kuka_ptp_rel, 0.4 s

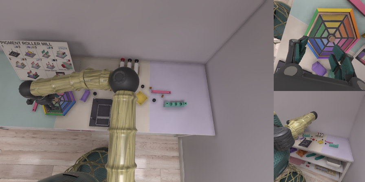R joints 98 -4 73 101 -85 -71 -9, 519 304 119, 0 1 -100, 93 37 1, 70. Torso joints 692. Base. Camera 364 -211 1000, 36 2 -93, 18 -98 5

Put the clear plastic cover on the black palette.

PTP_REL {A1 3.61, A2 2.72, A3 2.24, A4 5.42, A5 2.52, A6 -1.13, A7 2.08}
SET_torso({t1 1.9})
